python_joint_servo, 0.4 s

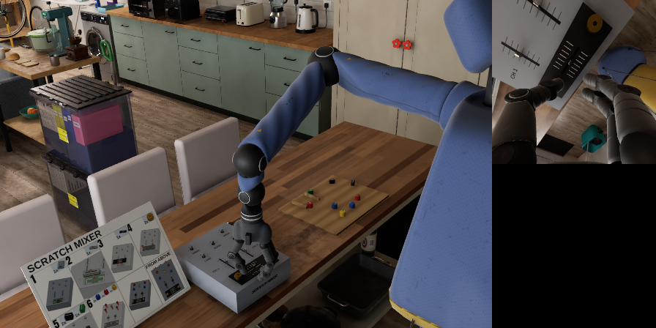R joints 97 6 -111 108 -69 0 -16, 606 133 108, 1 0 -100, -89 -45 -1, 33, tips 0 -30 177, 15 26 178, -15 25 178. Torso joints 873. Base. Camera -266 1044 1087, 62 -64 -45, -73 -68 -5
arm.servo_j([1.699, 0.106, -1.932, 1.891, -1.205, -0.004, -0.277])
arm.gripper.move(0.033)
arm.move_thumb(0.000, -0.030, 0.177)
arm.move_index(0.015, 0.026, 0.178)
arm.move_middle(-0.015, 0.025, 0.178)
torso.move(0.873)
base.move(0.000, 0.000, 0.000)

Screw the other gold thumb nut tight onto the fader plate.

arm.servo_j([1.696, 0.089, -1.929, 1.827, -1.196, 0.026, -0.355])
arm.gripper.move(0.026)
arm.move_thumb(0.000, -0.023, 0.176)
arm.move_middle(-0.015, 0.026, 0.178)
base.move(0.000, 0.000, 0.002)
